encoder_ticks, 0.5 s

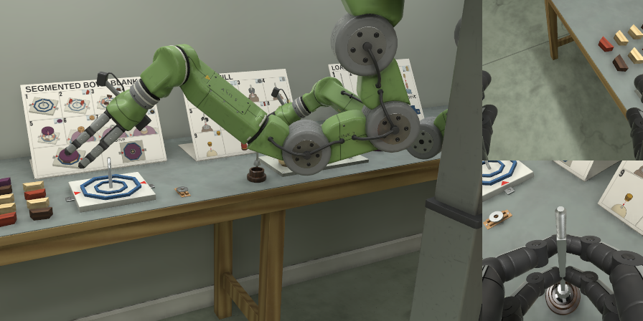R joints -19 -13 51 72 41 -71 84, 607 67 134, 61 55 -58, 67 -74 1, 0, tips 18 -6 142, 18 3 142, -18 7 146, -18 -8 146. L joints 53 -23 81 70 27 -96 121, 406 636 255, 43 61 -67, 82 -58 0, 126, tips 18 74 147, 18 -74 147, -18 -74 147, -18 74 147. Torso joints 704. Base. Camera -634 949 603, 78 -52 -34, -55 -83 2
1835,1904,2630,2871,2519,1244,3002,0,18,-6,142,18,3,142,-18,7,146,-18,-8,146,2647,1783,2972,2845,2356,960,3420,126,18,74,147,18,-74,147,-18,-74,147,-18,74,147,704,0,0,2048

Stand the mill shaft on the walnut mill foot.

1836,1905,2626,2869,2519,1249,2998,5,18,-13,144,18,10,145,-18,2,145,-18,-3,144,2647,1783,2972,2845,2356,961,3420,126,18,74,147,18,-74,147,-18,-74,147,-18,74,147,704,0,0,2048
